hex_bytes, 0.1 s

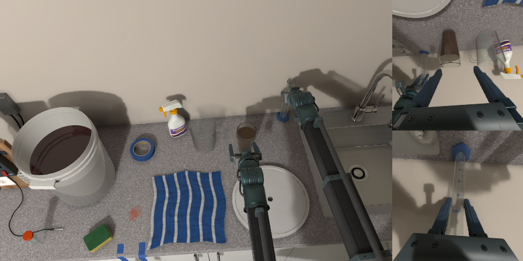R 308 1074 898, 0 67 74, -100 -1 0, 31. L 89 1046 625, -3 56 83, -100 0 -4, 80. Camera 2149, -7 83 56, 100 9 0

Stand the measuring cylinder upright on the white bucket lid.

7A77F97AE800800800BA67A37FF7B2800800800000
